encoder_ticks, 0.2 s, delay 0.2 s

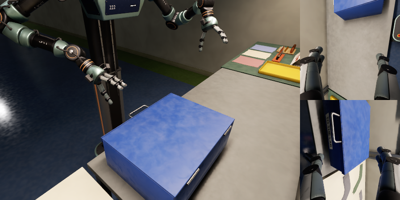R joints -51 50 134 -2 -27 50, 359 -284 1079, 75 21 -63, 64 1 77, 126, tips 0 -76 145, 12 74 146, -12 74 146. L joints 5 44 123 54 -86 22, 499 299 1196, 46 -26 -85, -88 0 -47, 126, tips 0 75 146, 12 -74 147, -12 -74 147. Torso joints 944. Base. Camera 895 -668 1458, -56 63 -54, 75 66 0
1464,2621,3571,2026,1738,2619,126,0,-76,145,12,74,146,-12,74,146,2105,2553,3445,2662,1072,2296,126,0,75,146,12,-74,147,-12,-74,147,944,0,0,2048

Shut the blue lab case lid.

1459,2636,3574,2004,1737,2657,126,0,-75,145,12,74,146,-12,74,146,2106,2551,3446,2661,1070,2296,126,0,75,145,12,-74,147,-12,-73,147,944,0,0,2048
